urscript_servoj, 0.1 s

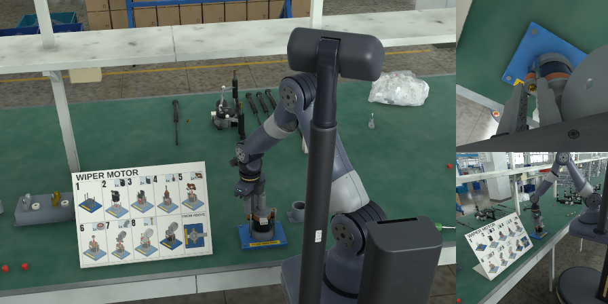R joints -30 42 95 0 42 164, 430 216 125, 0 0 -100, 72 -69 0, 15. Torso joints 571. Base. Camera -940 446 1200, 84 -10 -53, -13 -99 -2
servoj([-0.5291, 0.7326, 1.6666, -0.0019, 0.7379, 2.8617])
rq_move(221)
set_torso([0.571])
set_base([0.000, 0.000, 0.0000])

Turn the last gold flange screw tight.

servoj([-0.5278, 0.7201, 1.6617, -0.0017, 0.7553, 2.8598])
rq_move(202)
